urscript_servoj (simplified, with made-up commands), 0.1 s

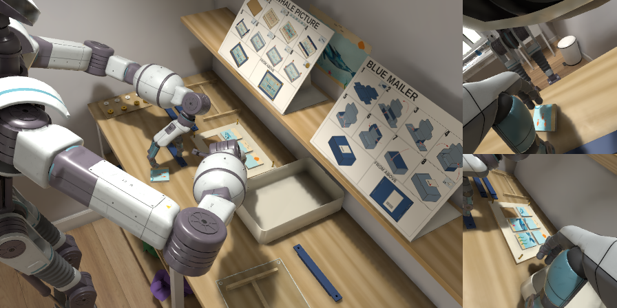R joints 82 60 -94 113 54 -41 30, 621 -194 134, -1 0 -100, 81 58 -1, 77, tips 22 9 153, 34 107 155, 9 106 155. L joints 65 30 -76 95 93 -102 -112, 494 61 73, 0 -1 -100, 100 7 0, 82, tips 21 -7 153, 33 -109 154, 9 -109 154. Torso joints 547. Base. Camera -12 -1177 1342, 39 62 -68, 87 -50 5
right: servoj([1.4236, 1.0486, -1.6398, 1.9701, 0.9469, -0.7122, 0.5253])
right: rq_move(91)
right: set_thumb([0.022, 0.009, 0.153])
right: set_index([0.034, 0.107, 0.155])
right: set_middle([0.009, 0.106, 0.155])
left: servoj([1.1420, 0.5283, -1.3204, 1.6617, 1.6248, -1.7785, -1.9498])
left: rq_move(79)
left: set_thumb([0.021, -0.007, 0.153])
left: set_index([0.033, -0.109, 0.154])
left: set_middle([0.009, -0.109, 0.154])
set_torso([0.547])
set_base([0.000, 0.000, 0.0000])

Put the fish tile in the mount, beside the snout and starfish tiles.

right: servoj([1.4219, 1.0476, -1.6407, 1.9687, 0.9466, -0.7110, 0.5257])
right: set_index([0.033, 0.107, 0.155])
left: servoj([1.2534, 0.4962, -1.5200, 1.6912, 1.6453, -1.7782, -2.1064])
left: rq_move(78)
left: set_index([0.033, -0.110, 0.154])
